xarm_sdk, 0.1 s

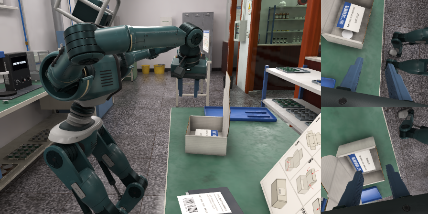R 476 -141 274, -7 37 -92, -100 -6 5, 41. L 400 275 278, 0 -58 -81, -100 -8 6, 40. Base. Camera 598 -956 478, -25 92 -30, 97 26 -2
right.set_servo_cartesian([476.0, -141.5, 274.1, 176.9, 22.2, -87.9])
right.set_gripper_position(313)
left.set_servo_cartesian([400.0, 275.3, 278.2, 176.1, -35.2, -83.1])
left.set_gripper_position(312)
base.move(0.0, 0.0, 0.0)

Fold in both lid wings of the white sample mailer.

right.set_servo_cartesian([507.2, -140.7, 268.1, 176.7, 22.1, -87.9])
left.set_servo_cartesian([458.1, 275.3, 266.2, 175.9, -35.2, -83.1])
base.move(-0.2, 0.0, 0.0)
